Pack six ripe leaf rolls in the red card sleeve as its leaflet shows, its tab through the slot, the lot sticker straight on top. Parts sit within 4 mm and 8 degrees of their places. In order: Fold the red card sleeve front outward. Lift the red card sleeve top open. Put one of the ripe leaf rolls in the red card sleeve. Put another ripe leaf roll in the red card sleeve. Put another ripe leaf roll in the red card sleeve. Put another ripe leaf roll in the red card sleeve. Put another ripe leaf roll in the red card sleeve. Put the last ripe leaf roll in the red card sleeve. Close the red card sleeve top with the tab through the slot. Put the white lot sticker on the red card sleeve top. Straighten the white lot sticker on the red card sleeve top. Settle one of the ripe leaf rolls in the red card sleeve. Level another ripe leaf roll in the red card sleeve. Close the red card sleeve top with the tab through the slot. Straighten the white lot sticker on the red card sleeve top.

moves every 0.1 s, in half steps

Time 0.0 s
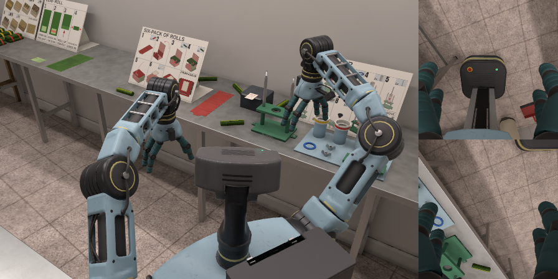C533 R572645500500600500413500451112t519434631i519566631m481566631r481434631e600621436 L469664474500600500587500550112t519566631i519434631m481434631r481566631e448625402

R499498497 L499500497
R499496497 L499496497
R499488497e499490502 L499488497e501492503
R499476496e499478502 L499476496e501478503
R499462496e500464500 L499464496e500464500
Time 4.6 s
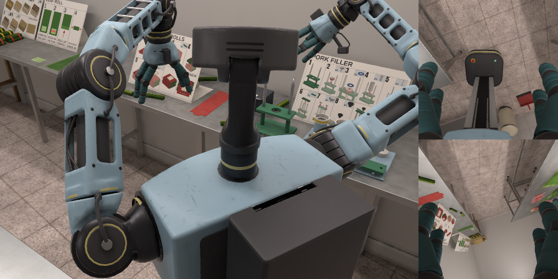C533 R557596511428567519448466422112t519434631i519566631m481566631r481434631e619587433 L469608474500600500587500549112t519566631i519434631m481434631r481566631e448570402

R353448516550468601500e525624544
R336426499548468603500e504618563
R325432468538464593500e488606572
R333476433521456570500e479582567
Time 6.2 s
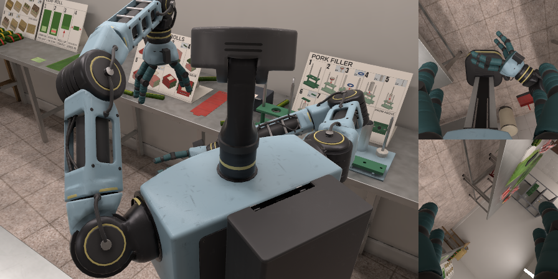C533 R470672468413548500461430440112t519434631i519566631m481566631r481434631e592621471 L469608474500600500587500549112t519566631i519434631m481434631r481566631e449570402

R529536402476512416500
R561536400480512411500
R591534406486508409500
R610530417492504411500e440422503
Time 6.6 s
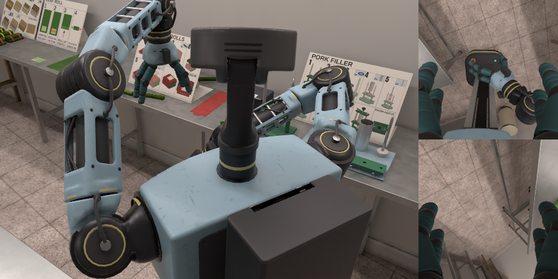C533 R481679453445583498428451450112t519434631i519566631m481566631r481434631e580607476 L469608474500600500587500549112t519566631i519434631m481434631r481566631e449570402

R620522431497502415500e448426499
R619510443501502422500e453432495
R610502455503500434500e461440491
R594496466504500444500e467454491
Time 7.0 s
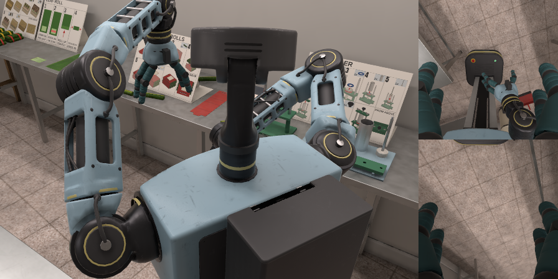C533 R501682445483599499415484450112t519434631i519566631m481566631r481434631e573596475 L469608474500600500587500549112t519566631i519434631m481434631r481566631e449570402

R573494476502500456500e475466494
R549494485502500469500e480478495
R527496490
hold
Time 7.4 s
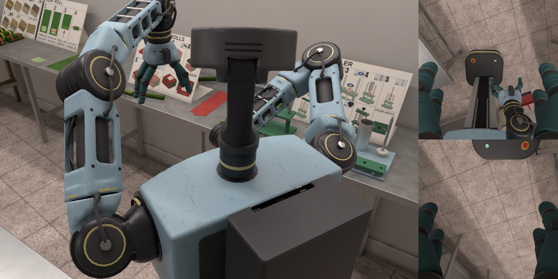C533 R510681443499600500413499450112t519434631i519566631m481566631r481434631e571591474 L469608474500600500587500550112t519566631i519434631m481434631r481566631e449570402

hold
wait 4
R497498495
hold
R497498495
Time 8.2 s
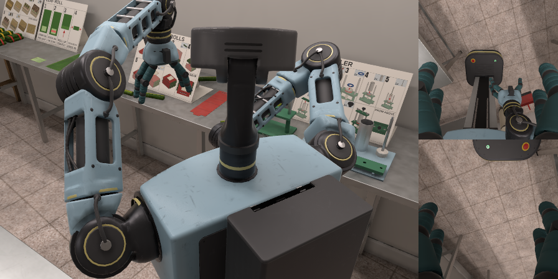C533 R510681442500600500413500450112t519434631i519566631m481566631r481434631e570591474 L469608474500600500587500549112t519566631i519434631m481434631r481566631e449570402

hold
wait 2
L501500498501500498500
L506504500504500495500
L516512508506500487500
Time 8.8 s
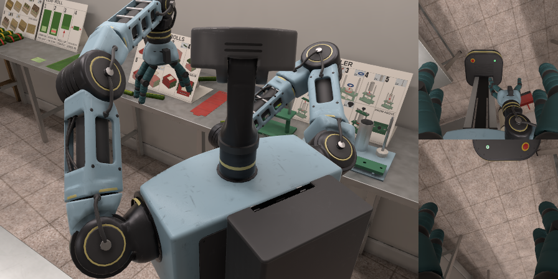C533 R510681442500600500413500450112t519434631i519566631m481566631r481434631e570591474 L470609474501600500587499549112t519566631i519434631m481434631r481566631e448570402

L528520516511498479500e484500497
L541526522516494465500e479498495
L554530529520490454500e472496490
L567530533521484444500e464498488
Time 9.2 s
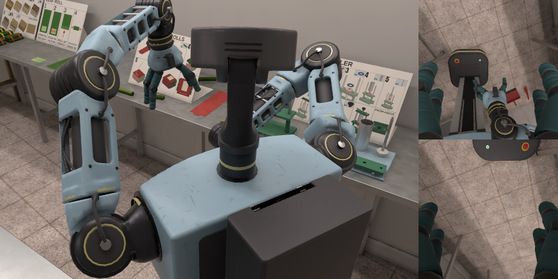C533 R510681442500600500413500450112t519434631i519566631m481566631r481434631e570591474 L476613478516598508584482551112t519566631i519434631m481434631r481566631e445570401

L573526540524474434500e456500487
L574518544524464424500e451502483
L564510547524450417500e444504479
L546502551520436410500e439504475
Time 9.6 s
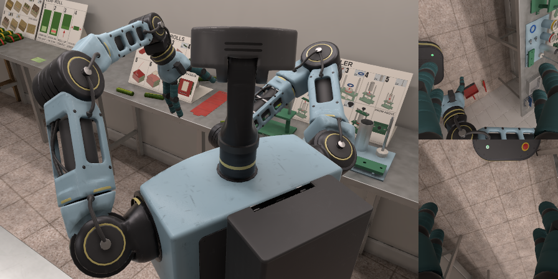C533 R510681442500600500413500450112t519434631i519566631m481566631r481434631e570591474 L489616486549583525561447559112t519566631i519434631m481434631r481566631e439570399

L519498555514420408500e436506472
L481502557507404410500e434508469
L438518553500390413500e433512467
L392544537491378421500
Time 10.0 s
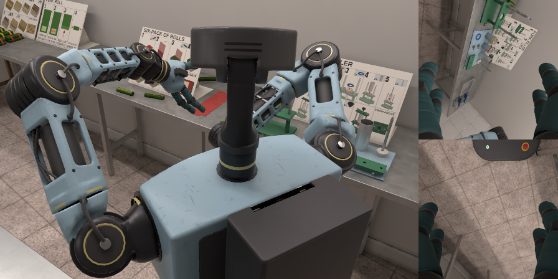C533 R510681442500600500413500450112t519434631i519566631m481566631r481434631e570591474 L490616496563552558496428569112t519566631i519434631m481434631r481566631e429570394

L354576514481368432500
L322612478469362443500e435520461
L299640432457358452500e434524457
L277666378443354455500e421538446
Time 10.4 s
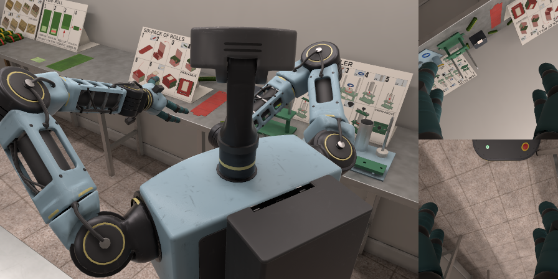C533 R510681442500600500413500450112t519434631i519566631m481566631r481434631e570591474 L463630497525545586427451547112t519566631i519434631m481434631r481566631e417574387

L273680328429356455500e407554431
L300678293419368452500e404570417
L347668273414386450500e410580410
L404648267414406450500e425582409
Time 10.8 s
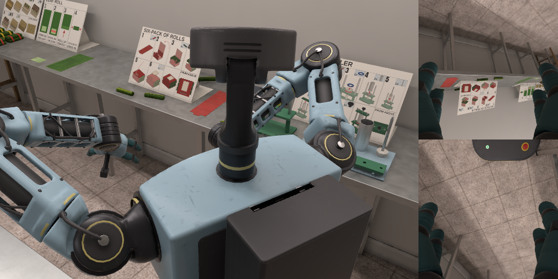C533 R509681442500600500413500450112t519434631i519566631m481566631r481434631e570591474 L428659468483575563402484493112t519566631i519434631m481434631r481566631e402584374

L452624275417424453500e440578414
L488596293424440457500e455570421
L510570320433454461500e471556435
L520546353444466466500e480546447
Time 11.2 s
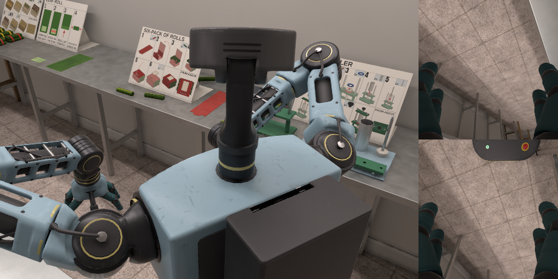C533 R509681442500600500413500450112t519434631i519566631m481566631r481434631e570591474 L423677433489597521408498460112t519566631i519434631m481434631r481566631e393596360

L522528391458478475500
L517516430472486484500
L511508461
L506502483491496495500
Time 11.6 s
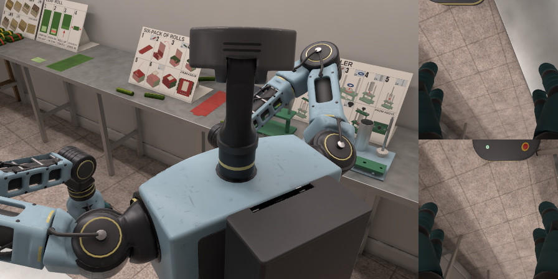C533 R509681442500600500413500450112t519434631i519566631m481566631r481434631e570591474 L426681418499600502413500451112t519566631i519434631m481434631r481566631e391600354

hold
hold
L501500498
hold
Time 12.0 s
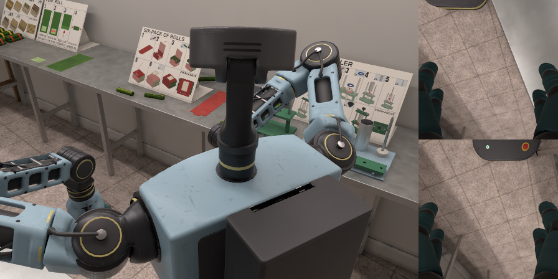C533 R509681442500600500413500450112t519434631i519566631m481566631r481434631e570591474 L426681418500600500413500450112t519566631i519434631m481434631r481566631e391600354

hold
hold
L503498499
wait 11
R484504490487514494500t500512500i500488500m500488500r500512500 Lt500488500i500512500m500512500r500488500
R466510482477530488500
R451514475465542484500t500511500i500489500m500489500r500511500 Lt500489500i500511500m500511500r500489500
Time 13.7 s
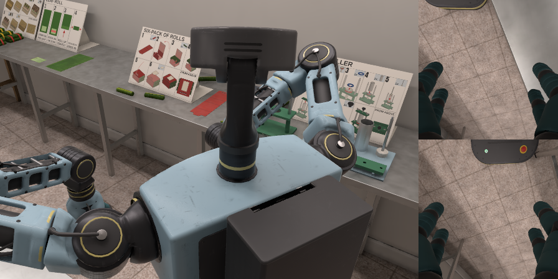C533 R508682441503600495410500456098t519444632i519558632m481558632r481442632e567592474 L426681418500600500413500450098t519556632i519442632m481442632r481558632e391600354

R450514474463542485500t500511499i500490499m500490499r500510499 L501500498t500489499i500510499m500510499r500490499
R463510479472530490500t500511500i500489500m500489500r500511500 Lt500489497i500511499m500511499r500489499
R481506487484518497500t500511500i500489500m500489500r500511500 Lt500489492i500511495m500511495r500489495
Rt500511500i500488500m500488500r500512500 Lt500483483i500513487m500513487r500487487
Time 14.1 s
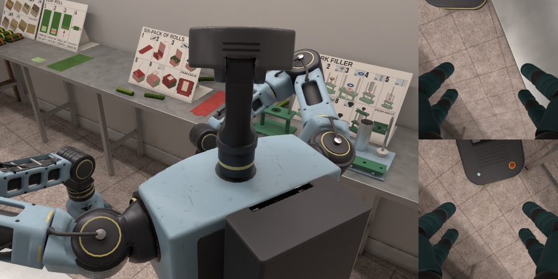C533 R501683437507597477404501473073t519457631i519545631m481545631r481455631e561597476 L426681418500600500413500450072t519543628i519455630m481455630r481545630e391600354

Rt500505500i500490500m500490500r500510500 Lt500485484i500517483m500517483r500483483
Rt500505500i500496500m500496500r500504500 Lt500493492i500513487m500513487r500488487
Rt500501500 Lt500498500i500508497m500508497r500492497
Rt500507499i500491499m500491499r500509499 Lt500498498i500503496m500503496r500497496
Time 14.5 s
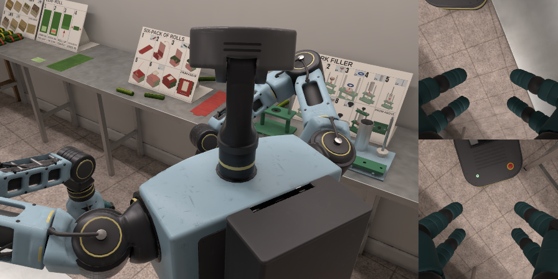C533 R501684437506597477403500475058t519463631i519538631m481538631r481462631e561597476 L426681417500600500413500450042t519530615i519471615m481471615r481529615e391600354

Rt500501500i500499500m500499500r500501500 Lt500494497i500506498m500506498r500494498
R506500500t500506499i500490499m500490499r500510499 Lt500488493i500516492m500516492r500484492
Rt500498500i500502500m500502500r500498500 Lt500499499i500501498m500501498r500499498
Lt500497497i500507494m500507494r500492494
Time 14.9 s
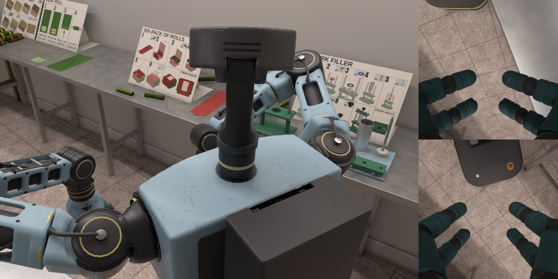C533 R501684437506597477403500475047t519468631i519531631m481531631r481469631e562598476 L426681417500600500413500450024t519521610i519481611m481481611r481519611e391600354

Lt500507502i500492501m500492501r500508501
Li500493501m500493501
hold
hold
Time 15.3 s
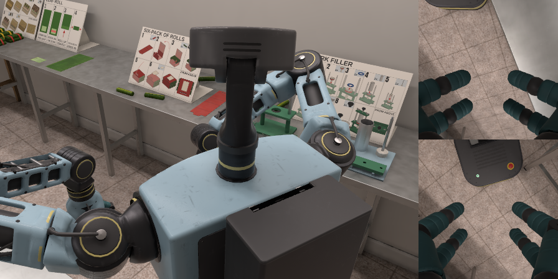C533 R501684437506597477403500475054t519465631i519535631m481535631r481465631e562598476 L426681417500600500413500450037t519527612i519474611m481474611r481526612e391600354

B501500500
B504500498
B508500496
B513500494
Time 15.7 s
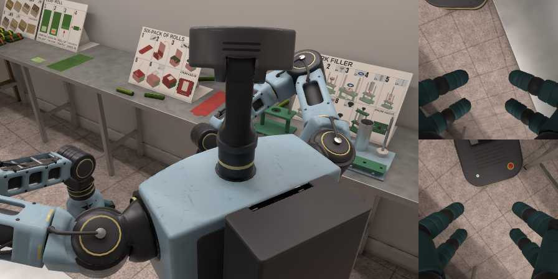C533 R501684438506597477403500475054t519465631i519535631m481535631r481465631e561598478 L425681419500600500413500451039t519528612i519473611m481473611r481527612e391600356

B517500493
B522500491
B526500489
B530500487
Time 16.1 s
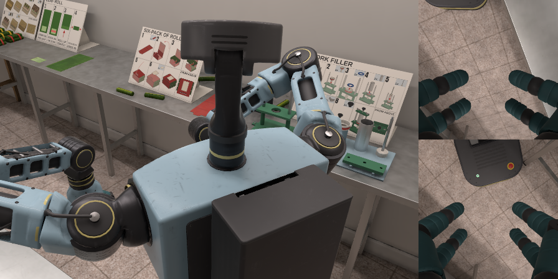C533 R498684446505597477403500478054t519465631i519535631m481535631r481465631e560598484 L422681429500600500412500453039t519528612i519473611m481473611r481527612e386600367

B534500485
R502498501 B538500483
B542500482
B545500480
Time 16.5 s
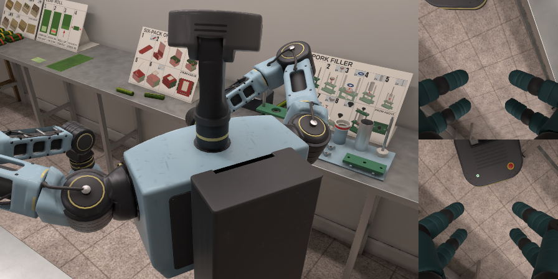C533 R495684461504597476402500482054t519465631i519535631m481535631r481465631e558598495 L418681447500600500410500457039t519528612i519473611m481473611r481527612e379600387

B548500479
B551500478
B554500477
B557500475
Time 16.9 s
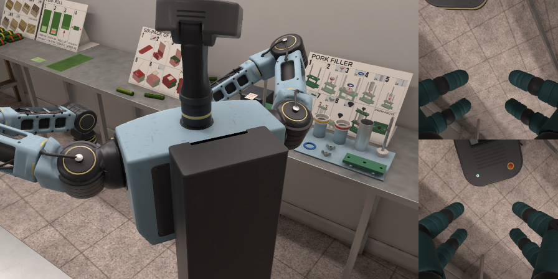C533 R491683481503597476401500488054t519465631i519535631m481535631r481465631e556598511 L413681472500600500407500463039t519528612i519473611m481473611r481527612e370600414

B559500474
B561499473
B562499473
B563499472
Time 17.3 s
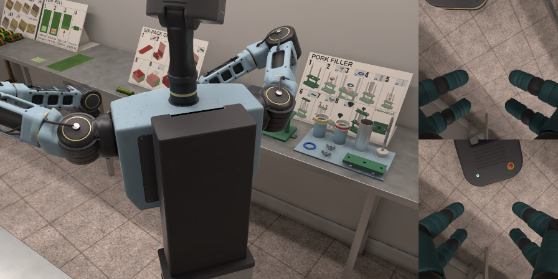C533 R487684505501597476400500496054t519465631i519535631m481535631r481465631e555598530 L410681502500600500405500470039t519528612i519473611m481473611r481527612e362600448

B565500472
B566500472
B566499472
B566499471
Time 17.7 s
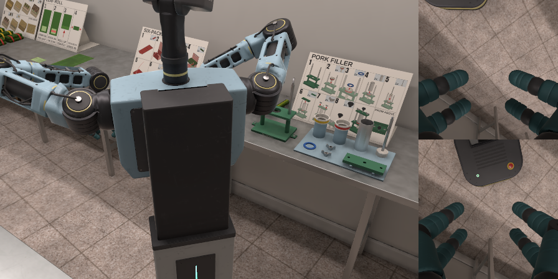C533 R486684531499597476400500504054t519465631i519535631m481535631r481465631e556598550 L408681534500600500402500478039t519528612i519473611m481473611r481527612e357600484

B566499471
B565499471
B564499472
B563500473
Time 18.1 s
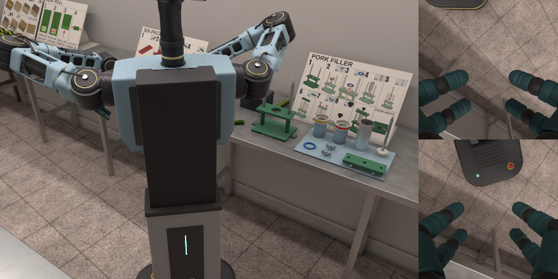C533 R487684557497597476401500513054t519465631i519535631m481535631r481465631e558597570 L410681567500600500401500486039t519528612i519473611m481473611r481527612e354600521

B561500473
R501500498 B560500474
B558499475
B556499476
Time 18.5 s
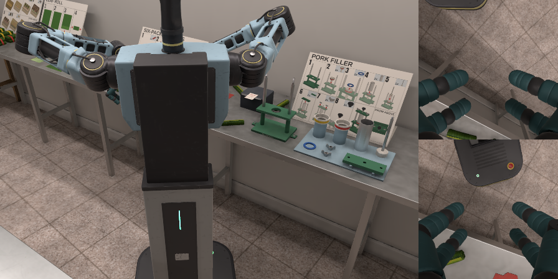C533 R490684581495597476402500520054t519465631i519535631m481535631r481465631e562597589 L414681597500600500400500494039t519528612i519473611m481473611r481527612e355600555

B553500477
B550500478
B547500479
B544500481
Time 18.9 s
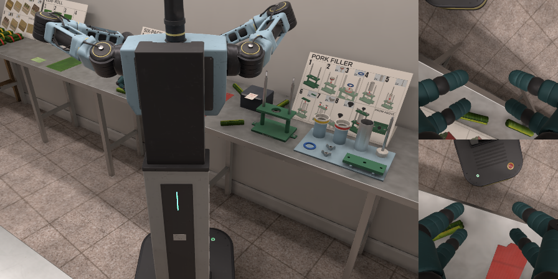C533 R494684601494597477404500527054t519465631i519535631m481535631r481465631e566597604 L419681622500600500400500500039t519528612i519473611m481473611r481527612e357600584

B540500483
B536500484
B532500485
B529500487
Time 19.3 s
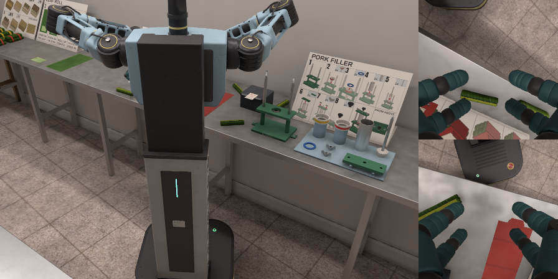C533 R497684616492597477405500531054t519465631i519535631m481535631r481465631e570597615 L423681640500600500400500505039t519528612i519473611m481473611r481527612e360600605

B525500490
B520500492
B515500493
B511500495
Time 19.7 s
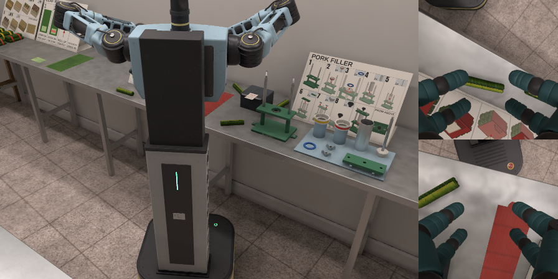C533 R500684624492597477406500534054t519465631i519535631m481535631r481465631e572597622 L426681650500600500400500508039t519528612i519473611m481473611r481527612e362600617

B507500497
hold
hold
hold
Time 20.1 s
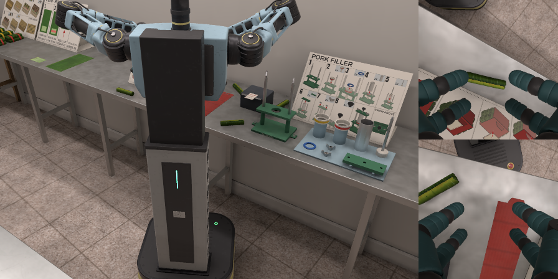C533 R500684625492597477406500534054t519465631i519535631m481535631r481465631e572597623 L427681652500600500400500508039t519528612i519473611m481473611r481527612e363600619

R504510539492508504500 L542514476500510500500e523518533
R506522582483516507500 L584530457500522500500e547526562
R509532617477524511500 L621542442500532500500
R510536626475526513500 L634546435500534500500
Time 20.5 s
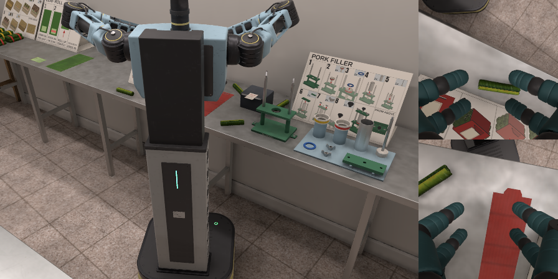C533 R500686635487595471409500540054t519465631i519535631m481535631r481465631e572602624 L437685647499600500401499517039t519528612i519473611m481473611r481527612e369603627

R512536627477528513500e474560527 L638546430501534498500
R508534619478526514500e465558528 L634546427501534498500
R505524584486518510500 L634544427501536496500
R501514547 L634546427499536496500
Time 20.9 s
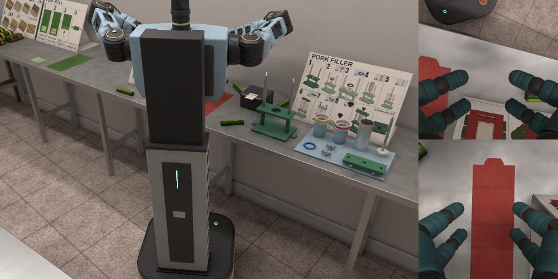C533 R502692654476589461415500553054t519465631i519535631m481535631r481465631e567612629 L458693636498600500407498536039t519528612i519473611m481473611r481527612e390606642

R501506515499504502500 L636546428499536496500
L627544429499534497500
L593530449501524498500
L553516469
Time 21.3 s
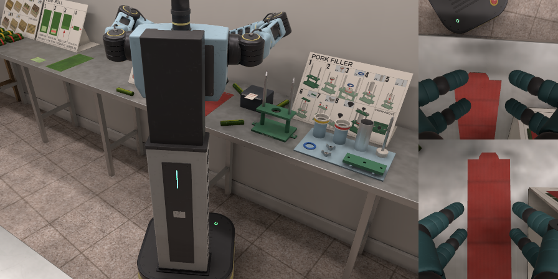C533 R502692656475588461416500554054t519465631i519535631m481535631r481465631e567613629 L479700626499600500415499552039t519528612i519473611m481473611r481527612e414613648

hold
hold
hold
hold
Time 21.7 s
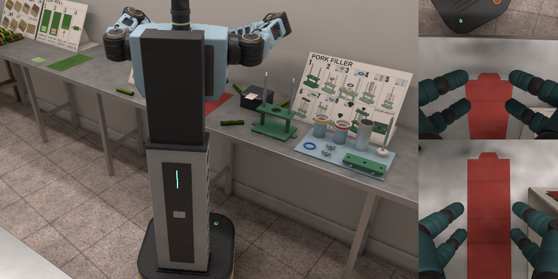C533 R502692656475588461416500554054t519465631i519535631m481535631r481465631e567613629 L481700624499600500416499554039t519528612i519473611m481473611r481527612e417614648

hold
R507526511503500499500 L497542501501502498500e506516502
R512554521506500496500 L495582503
R514576526 L496596501
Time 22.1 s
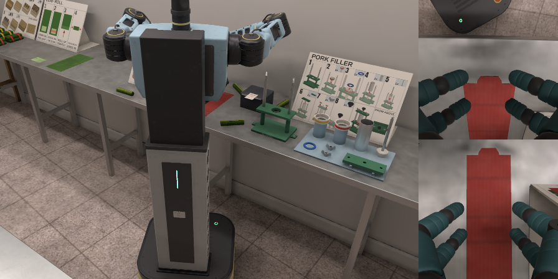C533 R503696658475589461416500554054t519465631i519535631m481535631r481465631e566615630 L481706625500600500416500554039t519528612i519473611m481473611r481527612e418616648

R515578524506502496500 L497582501
R509566516505502497500 L499550497
R506550506
R500530500
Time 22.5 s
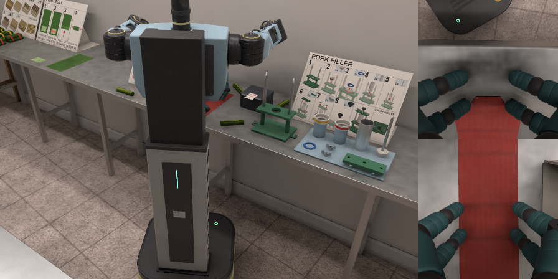C533 R505707661476590464416500555054t519465631i519535631m481535631r481465631e563621631 L481716625500600500416500555038t519527611i519473611m481473611r481527612e419622648

R499514497503500499500
Lr500501500
Lt500497498i500503498m500503498r500498498
L498506499
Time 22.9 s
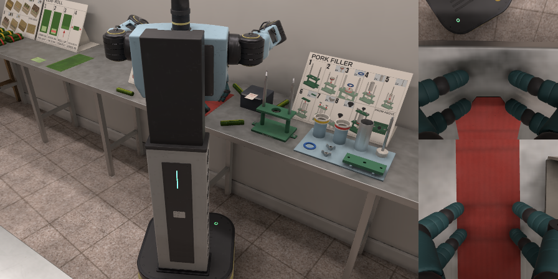C533 R505709661477591464416500555054t519465631i519535631m481535631r481464631e563622631 L481716625500600501416500555037t519527611i519474611m481474611r481527611e420622648

Lt500497498i500503498m500503498r500497498
Lt500496499i500504499m500504499r500496499
Lt500495500i500505500m500505500r500495500
Lt500499500i500501500m500501500r500499500
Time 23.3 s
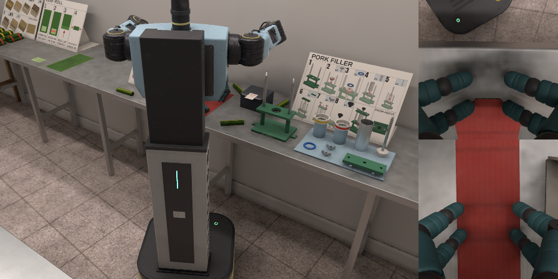C533 R505709661477591465416500555054t519465631i519535631m481535631r481464631e563622631 L481716625500600500416500555027t519521609i519478609m481478609r481522609e419622648

Rm500502500 Lt500498499i500504498m500505498r500496498
Lt500496497i500507496m500508496r500492496
Rm500502501 Li500508495m500509495r500491495
L500502500i500505497
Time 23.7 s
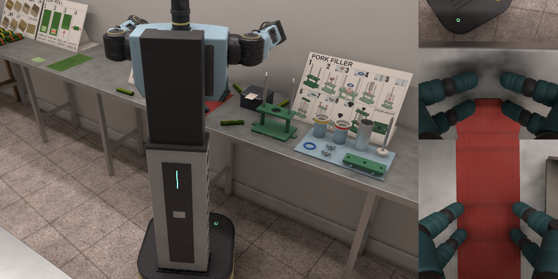C533 R505709661477591465416500555054t519465631i519535631m481535631r481464631e563622631 L481716625500600501416500555018t519518607i519484606m481478609r481522609e419622648

Li500502499
Rr500500501 Lt500502502i500495504m500503500r500497500
hold
Li500495504r500496501
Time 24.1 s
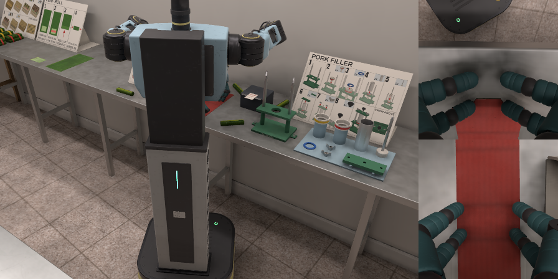C533 R505709661477591465416500555054t519465631i519535631m481535631r481464631e563622631 L481716625501600501416500555021t519519609i519482608m481478609r481522609e419622648

Lm500504500r500495500
Rm500503500
Lm500505500r500494500
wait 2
Lm500506498r500493498
L500506500
Lm500507498r500492498
R500500500500500500500 L500500500500500500500m500507497r500492497
Rr500500499
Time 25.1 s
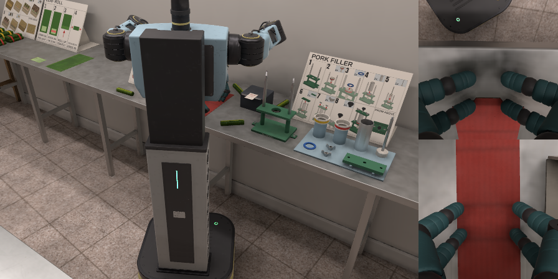C533 R505709661477591465416500555054t519465631i519535631m481535631r481465631e562622631 L481716625501600501416500555023t519519609i519481609m481478610r481522610e419622648

Rm500503500 Lm500508497r500491497
Lm500508496r500491496
Lm500509496
R499500497 L500496500497500501500r500490496
R499502497 L500482500489500507500m500510495r500490495
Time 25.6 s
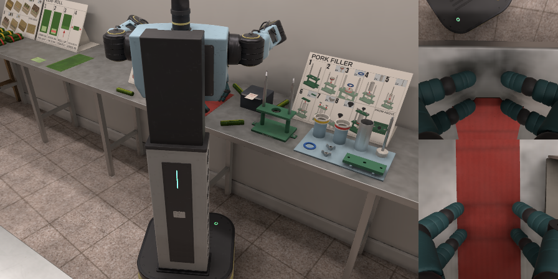C533 R505709661477591465416500555054t519465631i519535631m481536631r481465631e563622631 L481716625501600501416500555023t519519609i519481609m481478611r481522611e419622648

R499504497 L501466503481500513500
L503452505475500517500m500510494r500489494
Rm500501501r500500501 L506444508470500519500m500511494
L509440511470500519500m500511493r500489493
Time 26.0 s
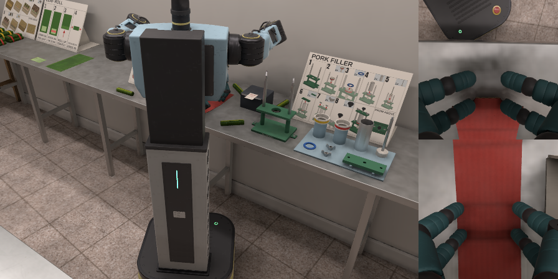C533 R505709661477591465416500555054t519465631i519535631m481537631r481465631e563622631 L481710625493599489416500554023t519519609i519481609m481478611r481521611e419620648

L510438514468500519500m500512493
L513440519470500519500m500512492r500488492
Rm500501500 L513446519471500518500
Rm500500501 L511462512481500513500
